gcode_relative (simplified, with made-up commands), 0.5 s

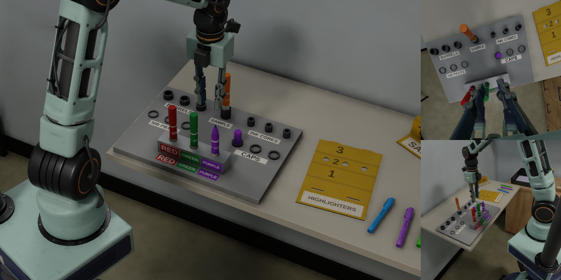R 481 57 201, 1 0 -100, 32 -95 0, 32. Base. Camera -453 -878 1270, 52 52 -67, 71 -70 0

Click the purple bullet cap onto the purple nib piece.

G91 G1 X66.9 Y-23.1 Z-83.8
